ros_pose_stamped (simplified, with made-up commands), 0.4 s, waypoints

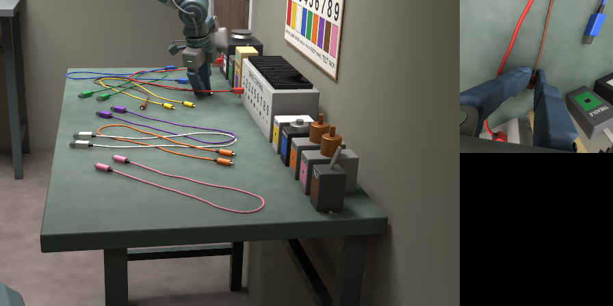R 772 -166 12, 23 19 -96, 73 62 29, 11. Base. Camera 43 -1801 520, 42 83 -36, 90 -43 4
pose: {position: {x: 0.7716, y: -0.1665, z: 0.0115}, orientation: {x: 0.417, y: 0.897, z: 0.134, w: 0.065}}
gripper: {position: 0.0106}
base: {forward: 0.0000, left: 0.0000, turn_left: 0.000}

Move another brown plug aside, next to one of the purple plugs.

pose: {position: {x: 0.7619, y: -0.1667, z: 0.0512}, orientation: {x: 0.421, y: 0.895, z: 0.132, w: 0.064}}
gripper: {position: 0.0000}
base: {forward: 0.0000, left: 0.0002, turn_left: 0.000}
